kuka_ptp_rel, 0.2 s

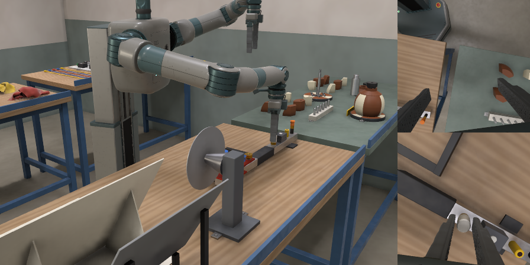R joints 81 17 -92 87 -99 86 -111, 627 -23 71, 0 0 -100, -4 100 0, 33. L joints 112 68 -83 121 -68 109 -123, 447 377 370, 0 0 -100, 0 100 0, 128. Torso joints 767. Base. Camera 830 -1605 648, -30 89 -33, 95 31 -1

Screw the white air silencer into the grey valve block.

R: PTP_REL {A1 0.01, A2 0.05, A3 -0.01, A4 0.00, A5 0.04, A6 0.06, A7 -0.21}
R: GRIP(0.0)
